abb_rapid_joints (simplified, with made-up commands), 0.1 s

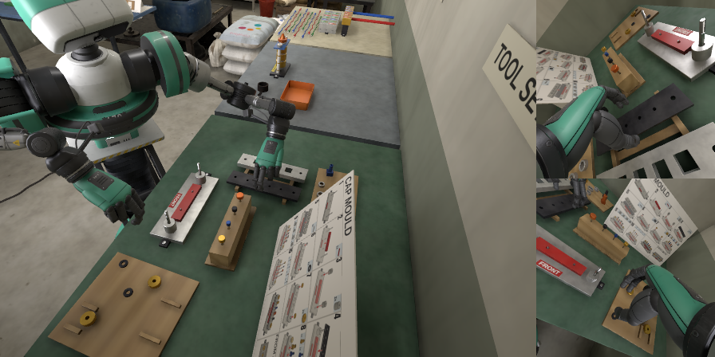R joints 133 56 -119 132 79 -51 43, 426 -89 141, 1 -3 -100, 80 61 -1, 39, tips 15 20 124, 24 73 125, 6 73 125, -10 40 66, -22 39 60. L joints 11 54 9 113 82 -84 -37, 439 310 52, 0 0 -100, -57 82 0, 65, tips 15 -7 125, 24 -87 126, 7 -87 125, -10 -40 66, -22 -39 60. Torso joints 232. Base. Camera 968 -104 702, -56 46 -70, 60 80 4
T_ROB_R: MoveAbsJ [132.8,56.2,-118.6,131.7,79.2,-50.6,42.8], v10, fine, tool0;
T_ROB_R: g_MoveTo 38.5;
T_ROB_R: Set_thumb [14.6,19.9,124.4];
T_ROB_R: Set_index [24.3,73.5,125.4];
T_ROB_R: Set_middle [6.0,73.3,125.4];
T_ROB_R: Set_ring [-10.0,40.5,66.2];
T_ROB_R: Set_little [-21.5,38.9,59.6];
T_ROB_L: MoveAbsJ [11.1,53.8,8.5,113.1,82.3,-83.7,-37.0], v10, fine, tool0;
T_ROB_L: g_MoveTo 64.7;
T_ROB_L: Set_thumb [15.1,-7.1,124.7];
T_ROB_L: Set_index [23.6,-86.5,125.7];
T_ROB_L: Set_middle [6.7,-87.2,125.1];
T_ROB_L: Set_ring [-9.9,-40.1,66.3];
T_ROB_L: Set_little [-21.5,-39.1,59.5];
Set_torso [232.4];
Set_base [0.0,0.0,0.0];

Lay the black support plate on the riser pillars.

T_ROB_R: g_MoveTo 38.9;
T_ROB_R: Set_thumb [14.7,19.6,124.4];
T_ROB_R: Set_middle [6.0,73.7,125.4];
T_ROB_R: Set_ring [-10.1,40.5,65.5];
T_ROB_R: Set_little [-20.9,39.0,58.9];
T_ROB_L: MoveAbsJ [10.2,53.5,8.6,112.5,81.9,-83.2,-38.0], v40, fine, tool0;
T_ROB_L: g_MoveTo 64.9;
T_ROB_L: Set_thumb [15.2,-7.2,124.6];
T_ROB_L: Set_index [23.7,-86.4,125.6];
T_ROB_L: Set_middle [6.3,-86.7,125.2];
T_ROB_L: Set_ring [-10.0,-39.5,66.3];
T_ROB_L: Set_little [-21.2,-39.1,59.5];
Set_base [0.0,-0.1,0.0];
